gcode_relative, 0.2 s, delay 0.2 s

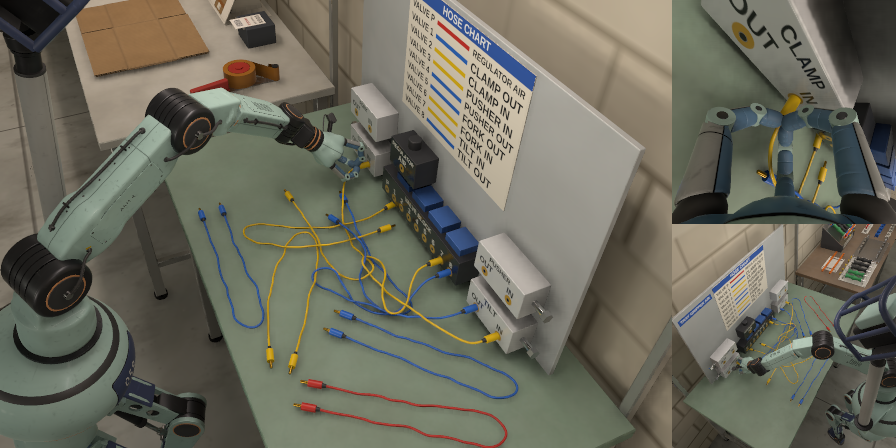R 561 513 41, 72 15 -68, 51 -77 37, 2, tips 0 -10 132, 5 3 128, -8 7 133. Base. Camera 485 -798 1105, 1 72 -70, 100 -2 0

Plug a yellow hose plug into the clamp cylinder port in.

G91 G1 X-6.5 Y-3.2 Z0.1 A0.0 B0.0 C0.0 S0.0
M100 (thumb) 0.0 -4.4 2.5
M100 (index) 3.5 2.2 2.4
M100 (middle) -4.5 2.9 2.9
